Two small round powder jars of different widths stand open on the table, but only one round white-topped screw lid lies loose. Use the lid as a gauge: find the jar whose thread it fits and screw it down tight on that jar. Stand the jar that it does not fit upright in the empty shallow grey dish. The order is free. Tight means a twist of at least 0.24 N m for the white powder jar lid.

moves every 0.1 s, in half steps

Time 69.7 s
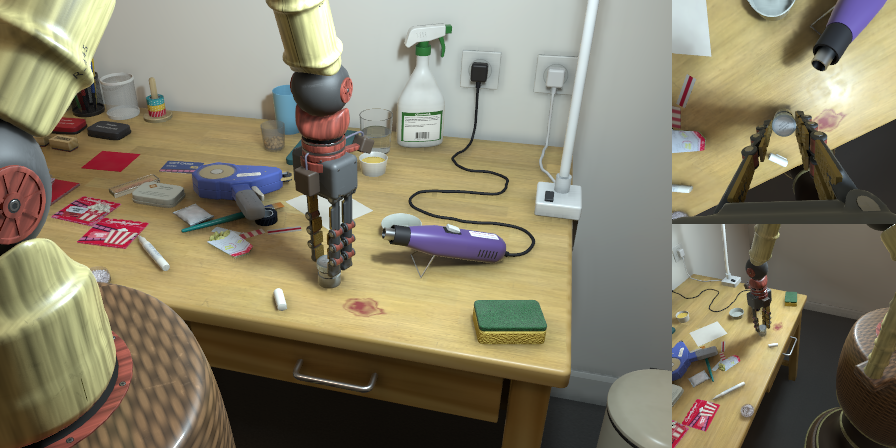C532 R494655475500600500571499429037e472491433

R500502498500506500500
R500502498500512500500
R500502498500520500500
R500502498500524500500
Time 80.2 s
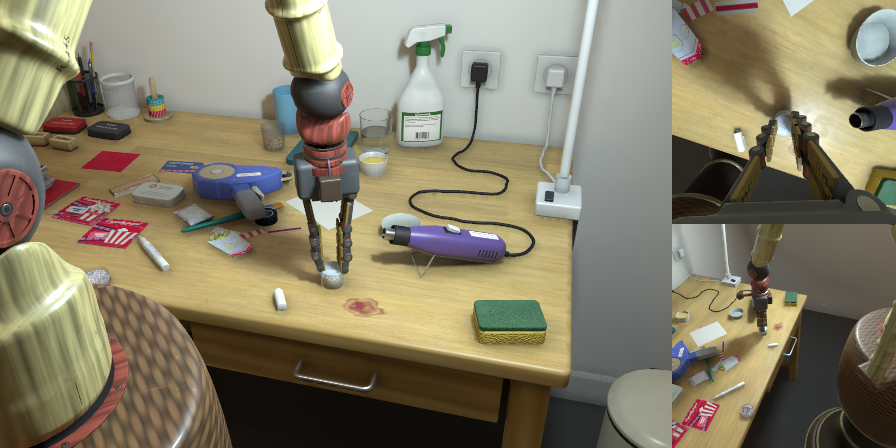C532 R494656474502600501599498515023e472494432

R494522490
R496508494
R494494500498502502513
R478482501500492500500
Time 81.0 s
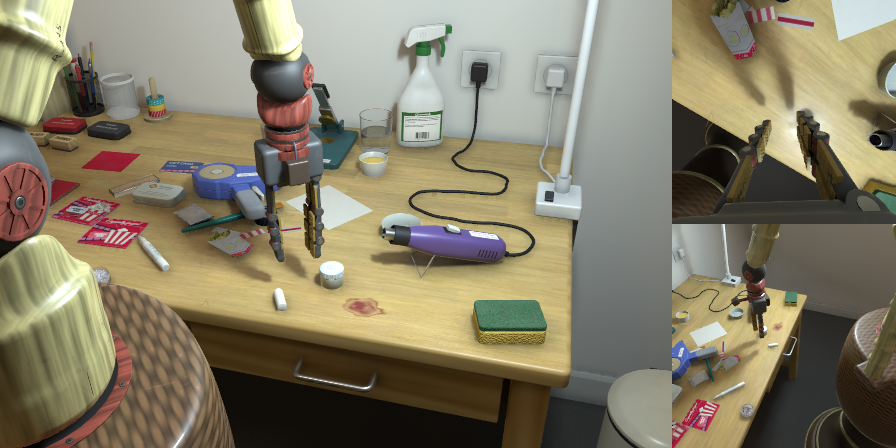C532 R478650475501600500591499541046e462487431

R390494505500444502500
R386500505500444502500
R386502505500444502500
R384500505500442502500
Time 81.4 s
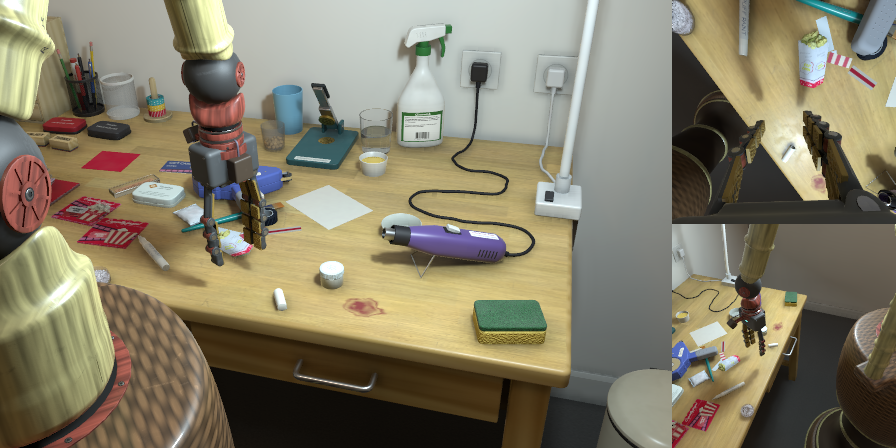C532 R454650477501600499567500574062e447485433

R384500503500442502500
R384502503500444502500
R386502505500444502500
R388500507500444502500
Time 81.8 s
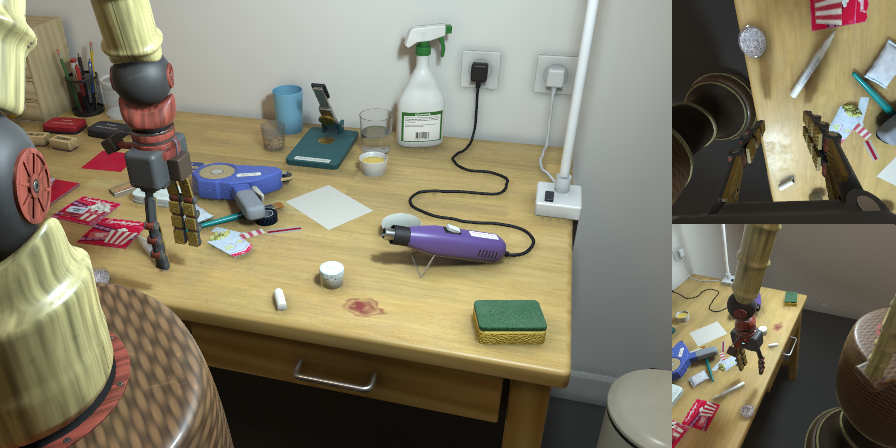C532 R429651478501600499530500595062e431486435

R390500505500444502500
R398500503500448502500
R408500504500454502500
R422500504500462504500
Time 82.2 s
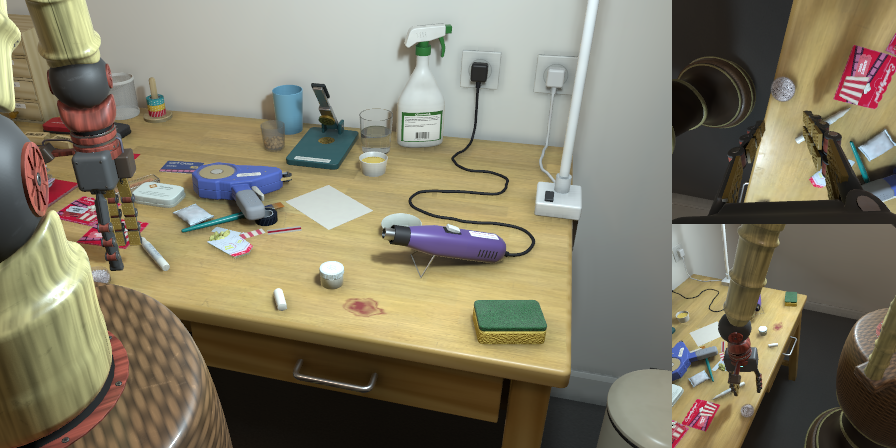C532 R408652479502600500494501600062e417487435

R434498504500468504500
R450498503500476502500
R462498501500482502500
R478498499500490502500
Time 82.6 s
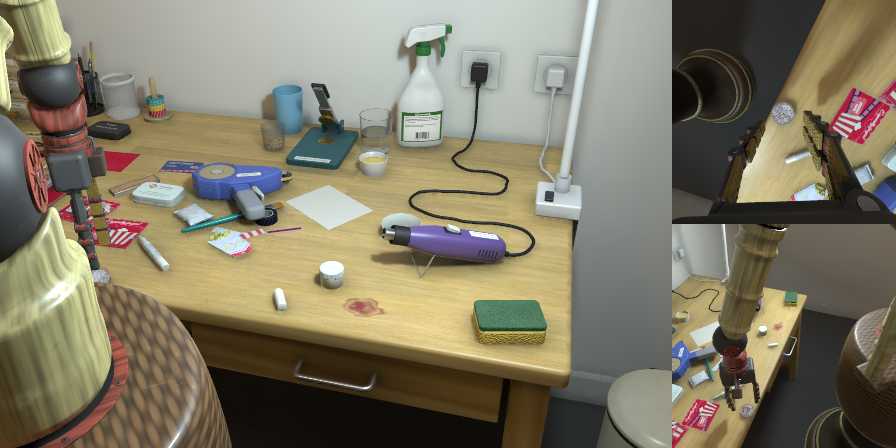C532 R399652480501600499478501598062e410488434

hold
R500498498502500500500
hold
hold
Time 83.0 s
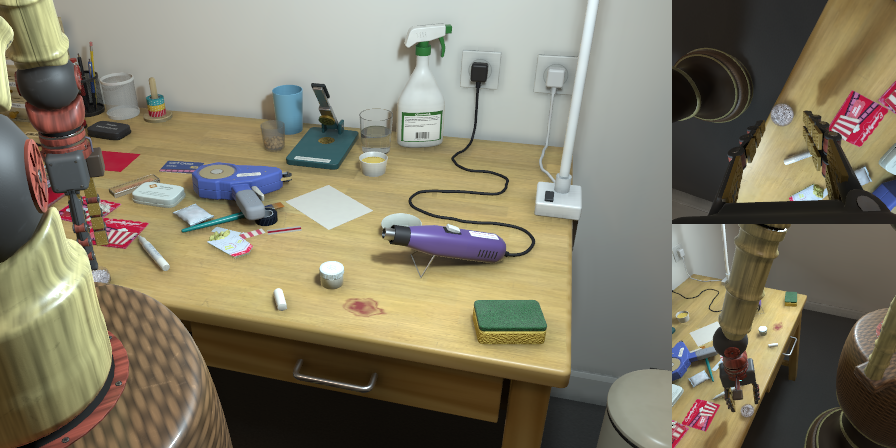C532 R398652480500600500477500597062e409488434

R496508494500500500495
R494522492500500500492
R496528492
R498526496
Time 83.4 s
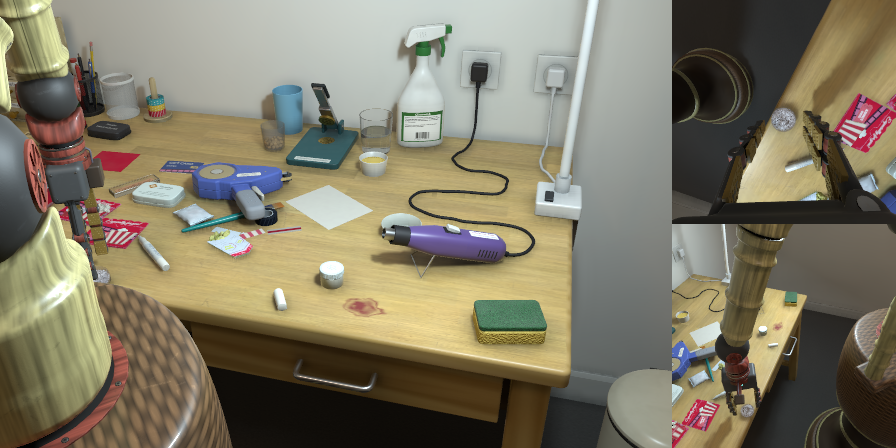C532 R398657479501600500477500597061e408491436

R498520496
R498512496500500502494
R498504498
hold
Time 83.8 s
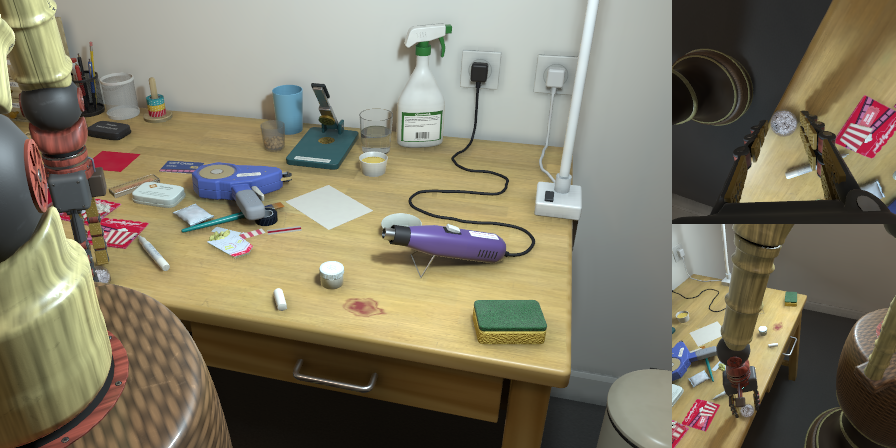C532 R397660479500600499477500597052e408494438

hold
R500496498500500500486
hold
hold
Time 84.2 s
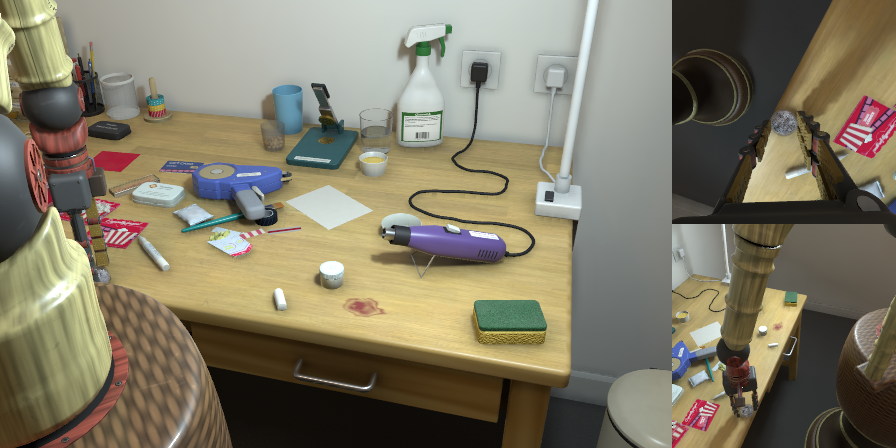C532 R397660479500600499477501597042e408494438

R500498496
hold
hold
hold
hold
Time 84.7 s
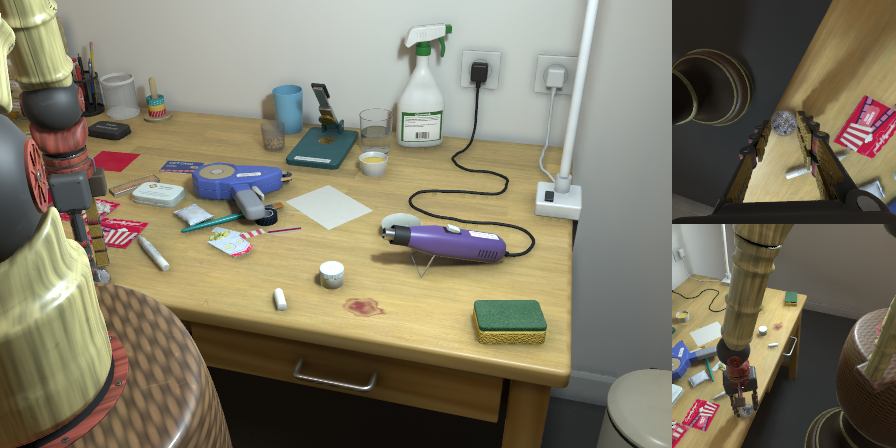C532 R397660479500600499477501597041e408494438

R510482500502502498500
R522466503502504498500
R538452509502506500500
R554452509500510500500
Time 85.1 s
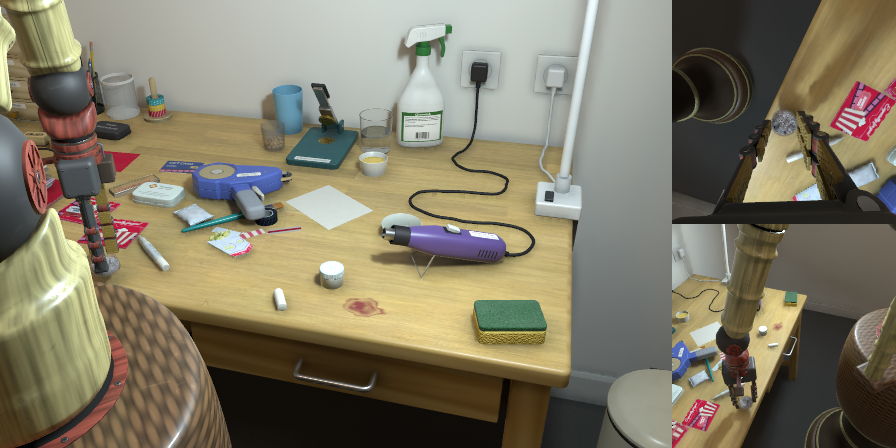C532 R403653480500600501480499598041e412489436

R574460516500514500500
R592472520500516498500
R599484525500518498500
R601492525502518498500
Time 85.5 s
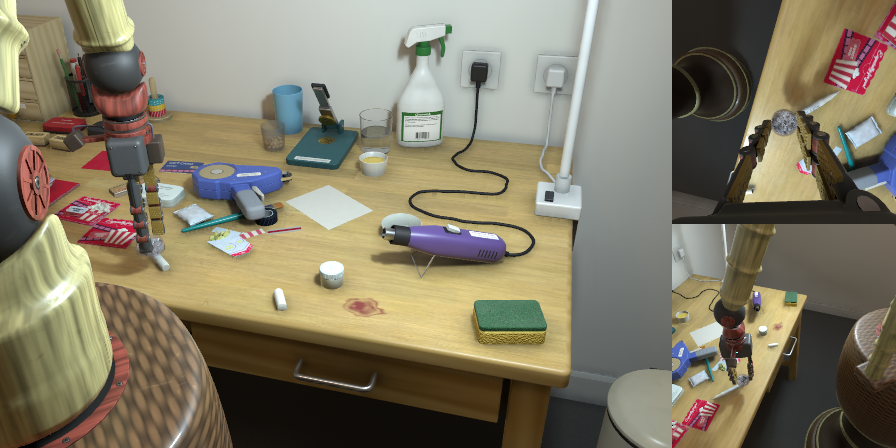C532 R423648485500600500492500600041e424486435

R603498523502518498500
R604496521502518498500
R603496523502518498500
R603496523502518498500
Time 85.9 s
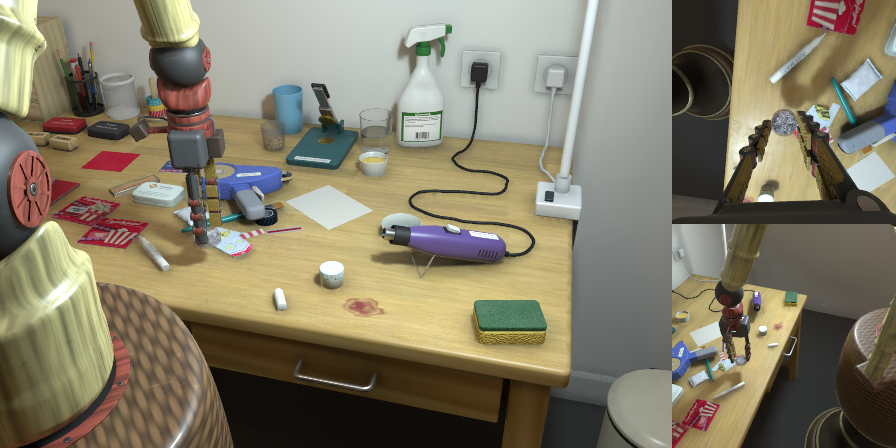C532 R443648490500600501504499600041e438488436

R603496523500518498500
R603496523500518496500
R603496523502518496500
R601496523502518498500
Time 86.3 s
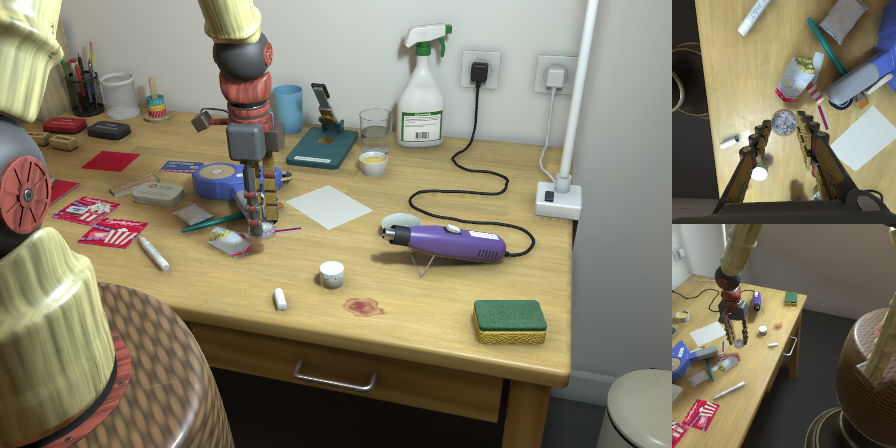C532 R468648496501600501519498598041e451491437

R603494523502518498500
R603496523502518498500
R601496523502518498500
R601496523502518498500
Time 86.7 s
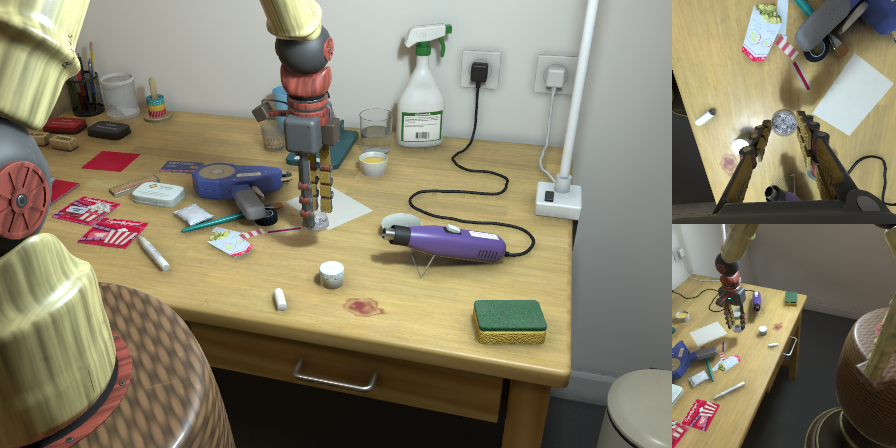C532 R487648501501600502531498595041e463496438

R601496523502518498500
R599496523502518498500
R594500520504516498500
R586500518506514496500
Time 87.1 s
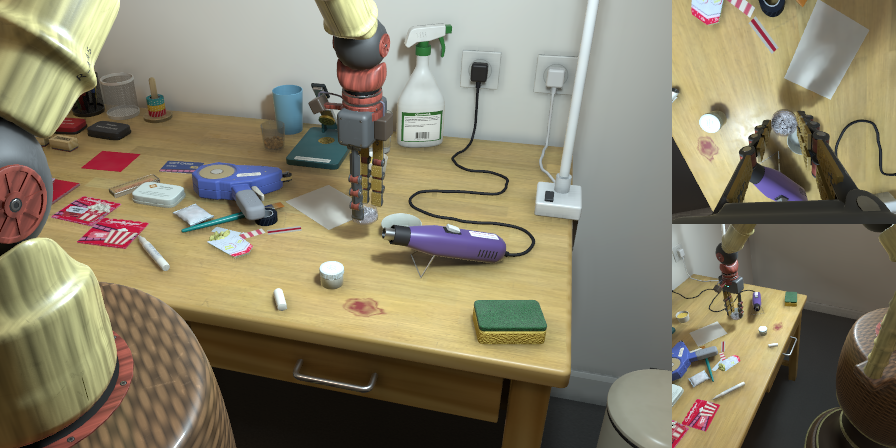C532 R509649506501600503543497590041e474503438

R572502516506514496500
R560502514508512494500
R550504509506508496500
R538502507506506496500
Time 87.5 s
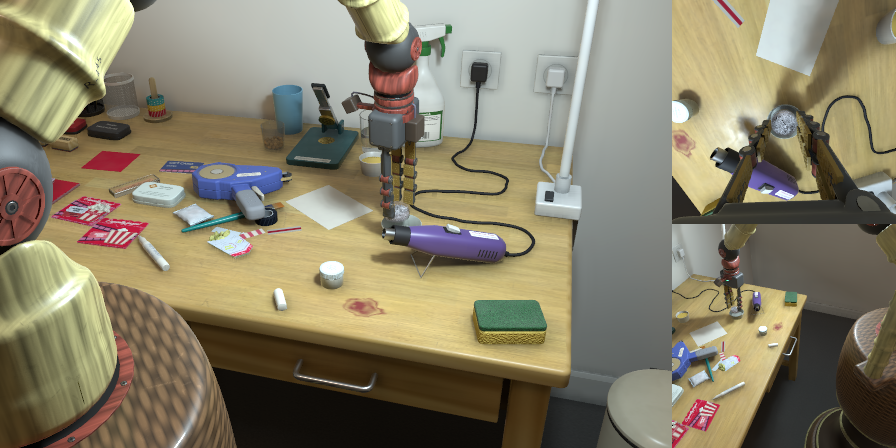C532 R524650510504600507551492586041e481508438

R520500503
R506496500
R498494498
hold
